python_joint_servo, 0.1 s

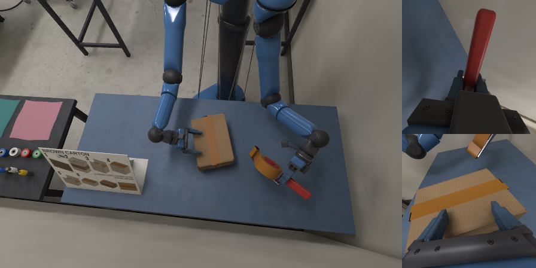R joints -18 41 58 59 -102 92, 550 131 123, -38 76 -53, 89 45 0, 94. L joints 52 24 99 47 -89 29, 549 549 185, 82 -15 -55, 49 -33 81, 26. Torso joints 619. Base. Camera 782 330 1067, -28 -21 -94, -47 88 -6
right.servo_j([-0.309, 0.709, 1.007, 1.027, -1.779, 1.612])
right.gripper.move(0.094)
left.servo_j([0.906, 0.416, 1.734, 0.829, -1.552, 0.501])
left.gripper.move(0.026)
torso.move(0.619)
base.move(0.000, 0.000, 0.000)

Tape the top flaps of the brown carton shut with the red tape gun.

right.servo_j([-0.313, 0.705, 0.996, 1.011, -1.772, 1.607])
left.servo_j([0.910, 0.430, 1.737, 0.735, -1.604, 0.605])
left.gripper.move(0.000)
